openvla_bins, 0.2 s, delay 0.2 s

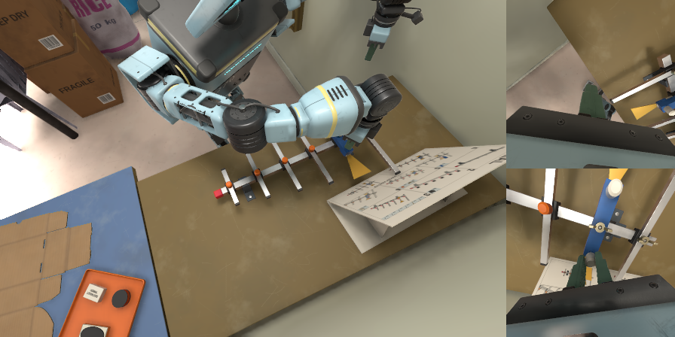R 305 -81 705, 9 41 91, 59 -75 29, 18. L 401 -389 784, 9 41 91, -38 86 -35, 0. Base. Camera 779, -9 -41 -91

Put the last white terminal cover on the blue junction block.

128 130 132 128 128 128 0 128 128 128 128 128 128 0 128 128 128
